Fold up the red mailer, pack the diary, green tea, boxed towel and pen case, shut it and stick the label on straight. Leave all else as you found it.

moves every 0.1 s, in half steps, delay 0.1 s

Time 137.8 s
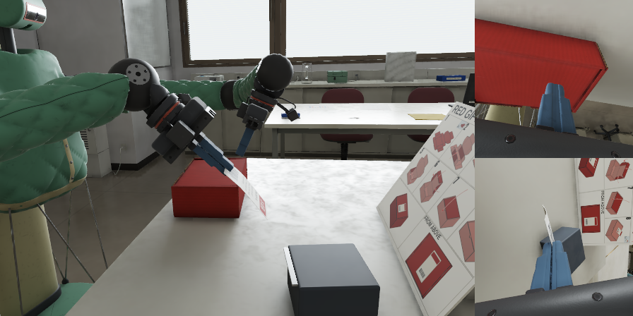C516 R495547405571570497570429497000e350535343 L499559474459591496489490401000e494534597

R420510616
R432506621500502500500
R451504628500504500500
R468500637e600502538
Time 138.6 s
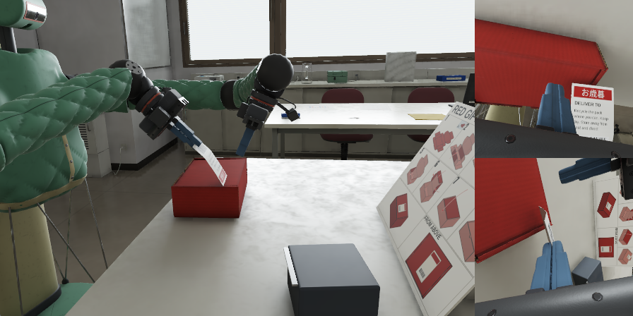C516 R477548460571571493570429494000e376534354 L499559474459591496489490401000e494533597

R527498602500502500500
R514512571
R495532536
R479546512
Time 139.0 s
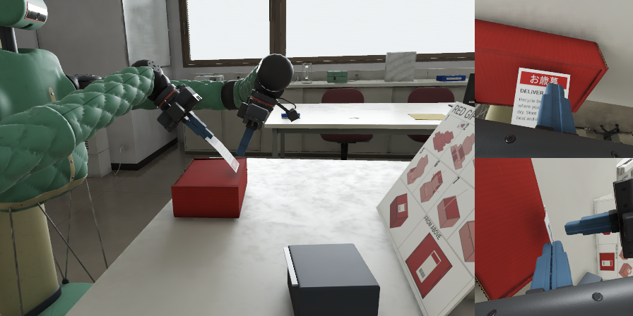C516 R481549478570571492570429493000e397534368 L499559474459591496489490401000e494533597

R468548502
R463546502
R468548502e485528492
R475548503
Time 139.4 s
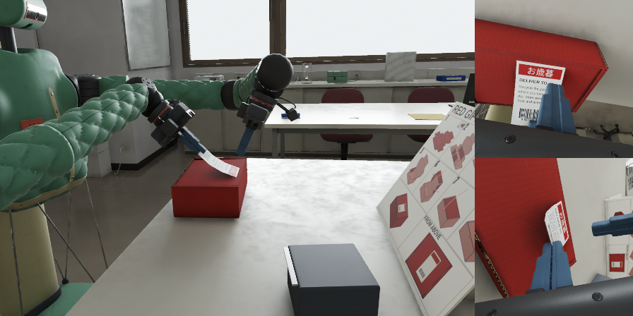C516 R475560480571570492570429493000e396540368 L499559474459591496489490401000e494533597

R486530502
hold
hold
hold
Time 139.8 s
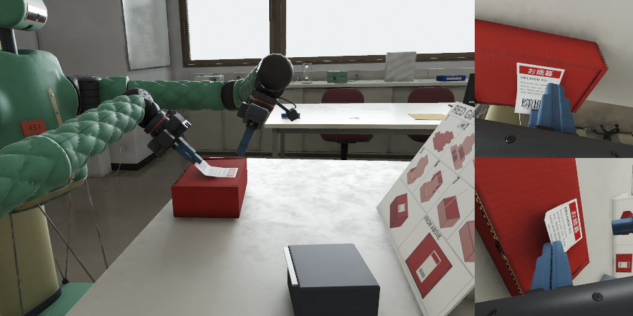C516 R473566480571570492570429493000e395543367 L499559474459591496489490401000e494534597

hold
hold
R496496500
hold
hold
